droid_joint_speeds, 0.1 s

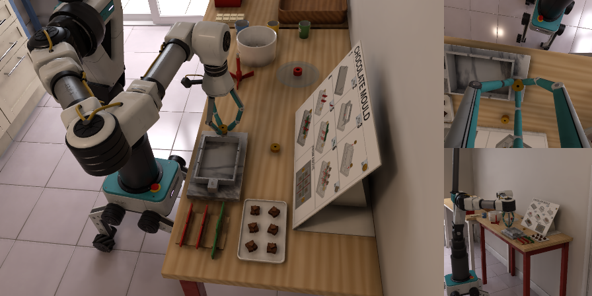R joints 98 50 -87 136 94 -93 11, 451 -134 59, 0 0 -100, 27 96 0, 21, tips 0 -17 199, 14 9 199, -15 9 199. Torso joints 276. Base. Camera 723 -892 847, -24 63 -74, 96 26 -8

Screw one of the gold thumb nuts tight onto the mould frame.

[0.02, -0.01, -0.02, -0.01, -0.01, 0.00, 1.96, 0.96, 0.000, 0.000, 0.000, 0.000, 0.000, 0.000, 0.000, 0.000, 0.000, 0.000, 0.000, 0.000, 0.00]
